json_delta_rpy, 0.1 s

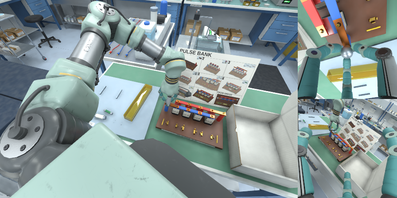R 279 -276 332, 52 84 -12, 84 -53 -11, 142, tips 0 -82 147, 71 41 147, -71 41 147. L 465 224 108, 0 0 -100, -86 -52 0, 29, tips 0 23 146, 19 -11 146, -19 -12 146. Base. Head 39 51. Camera 84 47 634, 49 39 -78, 62 -78 0

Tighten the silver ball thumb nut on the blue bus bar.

{"left": {"position": {"x": 0.3, "y": 0.6, "z": 0.3}, "rotation": {"roll": 0.0, "pitch": 0.0, "yaw": 12.2}, "grip": 0.22, "index": {"index_x": 1.5, "index_y": -0.3, "index_z": 0.3}}}
